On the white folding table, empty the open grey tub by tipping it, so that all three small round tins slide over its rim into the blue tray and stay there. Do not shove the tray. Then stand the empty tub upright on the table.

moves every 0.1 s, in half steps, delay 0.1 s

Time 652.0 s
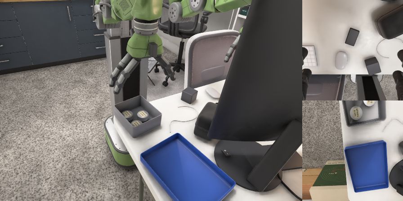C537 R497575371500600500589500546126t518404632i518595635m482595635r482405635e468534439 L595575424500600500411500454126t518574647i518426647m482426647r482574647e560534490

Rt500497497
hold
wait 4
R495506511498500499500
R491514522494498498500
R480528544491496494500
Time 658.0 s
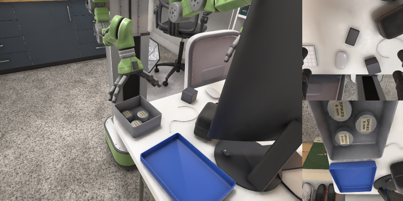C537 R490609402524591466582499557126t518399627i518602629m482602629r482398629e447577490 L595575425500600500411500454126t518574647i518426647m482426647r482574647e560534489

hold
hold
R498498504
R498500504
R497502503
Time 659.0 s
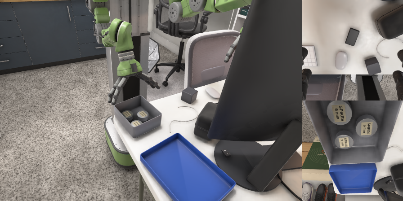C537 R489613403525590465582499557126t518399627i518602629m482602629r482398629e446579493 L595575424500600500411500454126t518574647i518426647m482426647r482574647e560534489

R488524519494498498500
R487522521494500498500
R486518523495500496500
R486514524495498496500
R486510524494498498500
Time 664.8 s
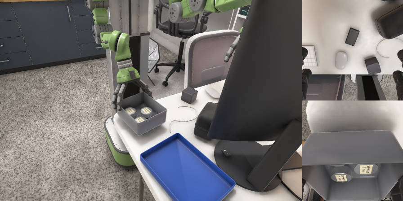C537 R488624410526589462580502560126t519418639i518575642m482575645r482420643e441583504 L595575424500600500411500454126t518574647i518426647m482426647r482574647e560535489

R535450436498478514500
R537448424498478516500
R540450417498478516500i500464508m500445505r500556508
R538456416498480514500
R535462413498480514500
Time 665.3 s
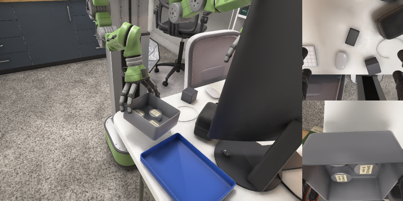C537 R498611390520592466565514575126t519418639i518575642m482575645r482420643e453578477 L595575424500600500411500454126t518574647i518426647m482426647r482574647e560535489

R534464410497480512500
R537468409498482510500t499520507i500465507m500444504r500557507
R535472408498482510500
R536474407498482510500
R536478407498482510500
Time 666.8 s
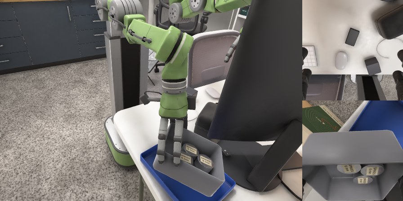C537 R520600336510596473530523593126t518418639i518575642m482575645r482420643e479540423 L595575424500600500411500454126t518574647i518426647m482426647r482574647e560535490

R498498504
hold
hold
R498496506t500518507i500468508m500440504
R497496507
hold
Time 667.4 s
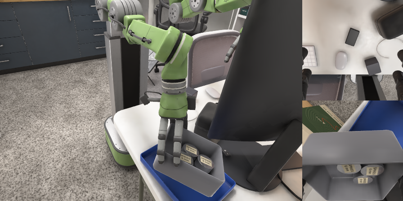C537 R520601336511596473530523593126t518418639i518575642m482575645r482420643e479540424 L595575424500600500411500454126t518574647i518426647m482426647r482574647e560535490

hold
Rt500517506i500468507m500439503r500560506
R498496504499492502500
R498496504497474507500
R498496504493450512500
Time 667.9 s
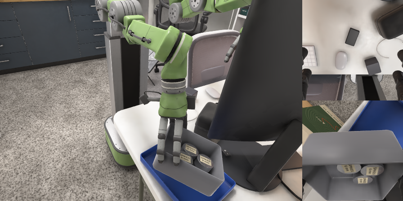C537 R520601336510596473528523593126t518418639i518575642m482575645r482420643e479540424 L595575424500600500411500454126t518574647i518426647m482426647r482574647e560535490

R498496504490426520500
R498498506489410526500
R498496504488398530500i500470507m500438503r500561507
R498496504488392530500
R498496504488390530500
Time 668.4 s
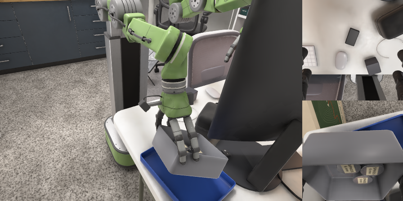C537 R520601336511596473461529587126t518418639i518575642m482575645r482420643e479538424 L595575424500600500411500454126t518574647i518426647m482426647r482574647e560535490

R498498506488392530500
R498498506485392531500
R498496506486398529500t500516506i500471507m500437502r500562506
R497496503489410526500
R498496504490428520500
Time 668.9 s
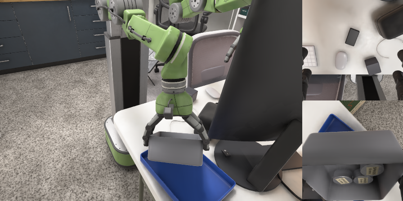C537 R520601336511595472402515514126t518418639i518575642m482574645r482420643e479535424 L595575424500600500411500454126t518574647i518426647m482426647r482574647e560535490

R504496506487448512500
R511494509481466503500
R515488510475478498500
R520484510467486495500t500515506i500472507m500436502r500563506
R523484512464490492500
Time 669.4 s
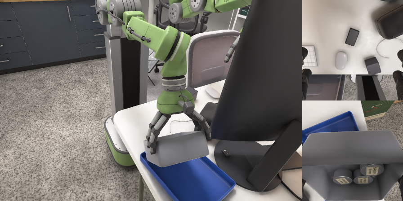C537 R522600336515592464405503469126t518418639i518575642m482574645r482420643e478539429 L595575424500600500411500454126t518574647i518426647m482426647r482574647e560535490

R528490511465494490500
R529494508464496488500
R530498506464498488500
R528502505465500486500i500473507m500435502r500564506
R526504504465500486500
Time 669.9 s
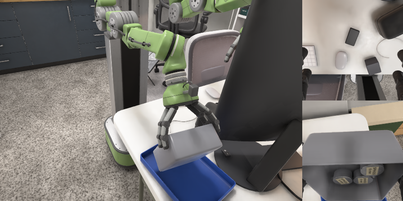C537 R530597337525575438407500463126t519418639i518575642m482574645r482420643e475554443 L595575424500600500411500454126t518574647i518426647m482426647r482574647e560535490

R523510501463500485500
R516512498463500485500
R510514496463500485500
R507512494463500485500
R504508495462502487500
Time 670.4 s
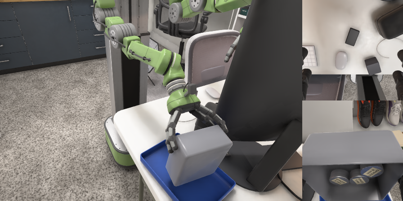C537 R535599336532549419407501464126t519418639i518575642m482574645r482420643e473568452 L595575424500600500411500454126t518574647i518426647m482426647r482574647e560535490

R502504496462502487500t500514506i500474507r500566506
R501504498462500487500
R500506500467500486500
R500506504472500489500
R497506503476500490500
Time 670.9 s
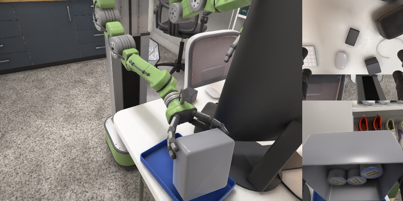C537 R536601334535518408407500464126t519417639i518575642m482574645r482420643e471582456 L595575424500600500411500454126t518574647i518426647m482426647r482574647e560535490

R497506503478500491500
R495508502481502492500
R498508504483500493500m500434502r500567506
R497508503483500493500
R498506506483498493500
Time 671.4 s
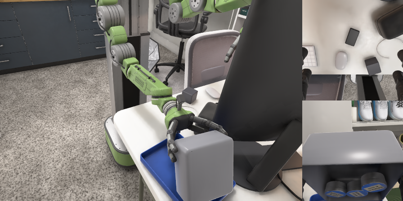C537 R537603334536497407407500464126t519417639i518575642m482574645r482420643e471590456 L595575424500600500411500454126t518574647i518426647m482426647r482574647e560535490

R498508506481498492500
R500510504480500492500r500568505
R503510503481500492500e522464466
R502506505487498495500e518468471
hold
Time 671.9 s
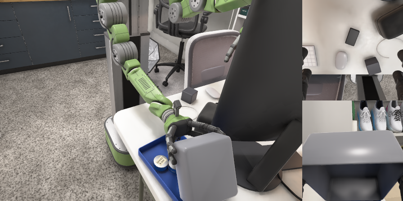C537 R537605335535482408407501464126t519417639i518575642m482574645r482420642e474586451 L595575424500600500411500454126t518574647i518426647m482426647r482574647e560535490

hold
hold
hold
hold
R497496501m500435502r500569505
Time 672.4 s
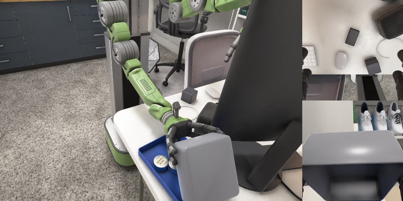C537 R537605335536479409407501463126t519417639i518575642m482574645r482420642e475585450 L595575424500600500411500454126t518574647i518426647m482426647r482574647e560534490

hold
hold
hold
R497484503502500501500
R497470503504500502500
R494462504511502500500r500570505
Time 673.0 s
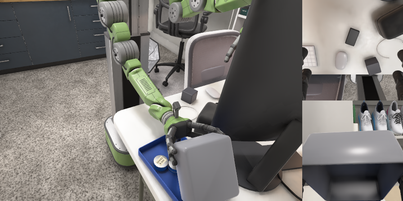C537 R537604334536480409407501463126t519417639i518575642m482574645r482420643e473587452 L595575424500600500411500454126t518574647i518426647m482426647r482574647e560534490

R493464508516502498500
R495462511519498495500
R497466514520498493500
R496470516519498490500
R496476516518498488500
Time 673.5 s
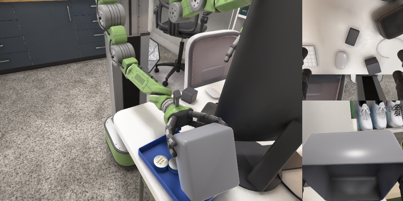C537 R536596336536492407407508464126t519417639i518575642m482574645r482420643e470591458 L595575424500600500411500454126t518574647i518426647m482426647r482574647e560534490

R497480514519498480500
R498486510525498454500
R498494506532498427500
R497496503538498406500
R497498501540500396500
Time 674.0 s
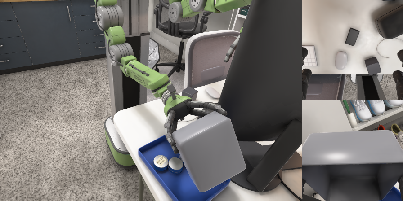C537 R535593338537499407416544467126t519417639i518575642m482574645r482420643e468592460 L595575424500600500411500454126t518574647i518426647m482426647r482574647e560534490

R499498502542500392500
R499496502542500392500
R497496503545500391500
R497498503545500391500
R499496502541500394500
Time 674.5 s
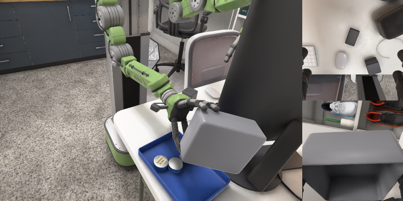C537 R535593338537500407491599496126t519417639i518575642m482574645r482420643e468593460 L595575424500600500411500454126t518574647i518426647m482426647r482574647e560534490

R494498504538500406500
R478498517532502437500
R459500531529502471500
R444500546529502488500
R435500558532500489500
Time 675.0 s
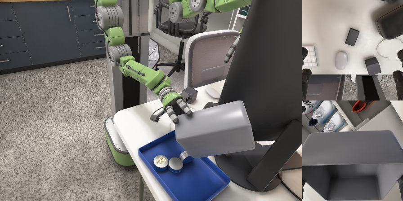C537 R531594341536505407554580526126t519417639i518575642m482574645r482420643e465595464 L595575424500600500411500454126t518574647i518426647m482426647r482574647e560534490

R434504566536502486500
R439508570538504487500
R442512574537506489500
R443514576537508489500
R445518577539510490500
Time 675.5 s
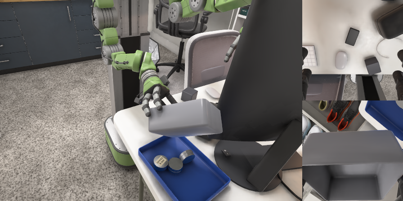C537 R516596358536530412562563547126t519417639i518575642m482574645r482420643e455599477 L595575424500600500411500454126t518574647i518426647m482426647r482574647e560534490

R447520578539510490500
R450522579539512490500e480510533
R452524580536514491500
R456526577537516494500
R459528574537516494500
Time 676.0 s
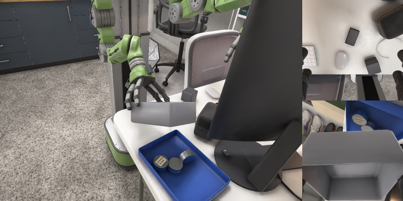C537 R503602378533555423571539558126t519417639i518575642m482574645r482420643e449601487 L595575424500600500411500454126t518574647i518426647m482426647r482574647e560535489

R464532574537518494500
R465534570536520495500
R468538567536520495500
R472540562536520497500
R476542555535522499500
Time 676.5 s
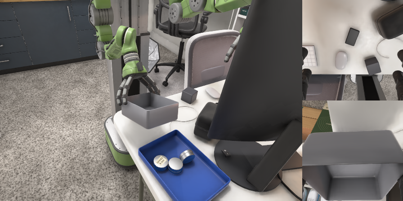C537 R495610397527575439581517556126t519417639i518575642m482574645r482420643e445601494 L595575424500600500411500454126t518574647i518426647m482426647r482574647e560535489

R478542549534522501500
R481548542532520502500
R485552537525518502500
R488552530517512500500
R491548522508506501500
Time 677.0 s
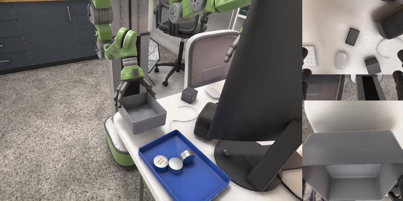C537 R490623409518589458590502544126t519417639i518575642m482574645r482420643e444600496 L595575424500600500411500454126t518574647i518426647m482426647r482574647e560535489

R494536510
R498522506501500498500t499511505i500480506m500447505r501557508
R499510502t500504502i500492503m500480506r500521508
Rt500499500i500500501m500500501r500499500
Rt500499499i500501500m500501500
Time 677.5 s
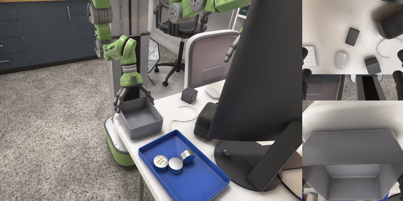C537 R488631412517591462591500542126t518417638i518576642m482575645r482419642e442601499 L595575424500600500411500454126t518574647i518426647m482426647r482574647e560535489

Rt500499499i500501501m500501500r500500499
Rt500499499i500500501m500501500r500500499
Rt500496497i500503501m500504498r500497497
Rt500490493i500510495m500515489r500489492
Rt500486490i500520487m500518488r500481487
Rt500491494i500515489r500487491
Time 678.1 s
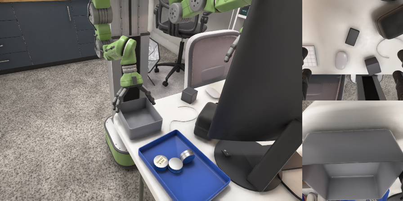C537 R489631412517591462591500542126t518410634i518584641m482582642r482413638e442601499 L595575424500600500411500454126t518574647i518426647m482426647r482574647e560535489

Rt500498499i500508494m500507495r500496497
Rt500502503i500500499r500502501
Rt500503504i500501500
Ri500501500
Rt500501501
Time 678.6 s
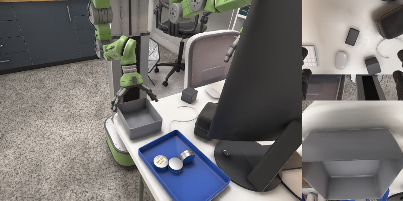C537 R489631412517591461591500542126t518403631i518595633m482596633r482404633e442601499 L595575424500600500411500454126t518574647i518426647m482426647r482574647e560535489

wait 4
R500500500
hold
hold
hold
R498488504
R498472506
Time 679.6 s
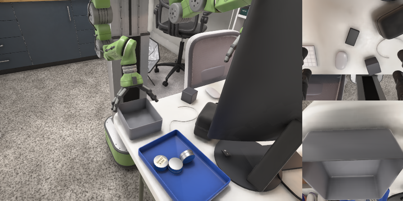C537 R489631412517591461591500542126t518404632i518596633m482595633r482404633e442601499 L595575424500600500411500454126t518574647i518426647m482426647r482574647e560535489

R497444507
R496422509
R495410511
R496412509
R498432506
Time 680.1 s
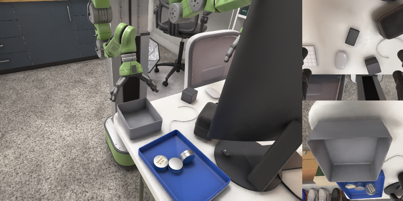C537 R488617414518590461591500542126t518404632i518596633m482595633r482404633e444599496 L595575424500600500411500454126t518574647i518426647m482426647r482574647e560535489

R498454504
R499478502
hold
hold
hold
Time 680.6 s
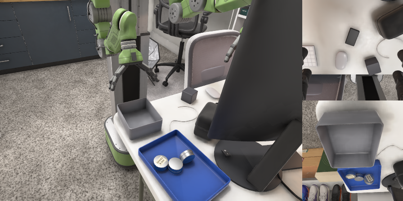C537 R488606414517591461591500542126t518404632i518596633m482595633r482404633e447597491 L595575424500600500411500454126t518574647i518426647m482426647r482574647e560535489

hold
hold
hold
hold
hold
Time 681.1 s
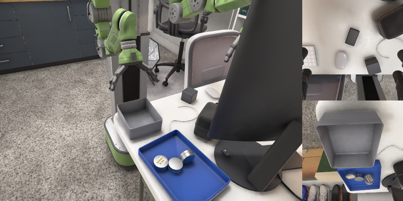C537 R488606414517591461591500542126t518404632i518596633m482595633r482404633e447597491 L595575424500600500411500454126t518574647i518426647m482426647r482574647e560535489

hold
hold
hold
hold
hold
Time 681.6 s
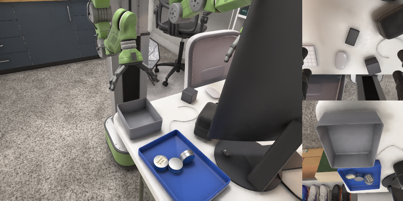C537 R488606414517591461591500542126t518404632i518596633m482595633r482404633e447597491 L595575424500600500411500454126t518574647i518426647m482426647r482574647e560535489

done
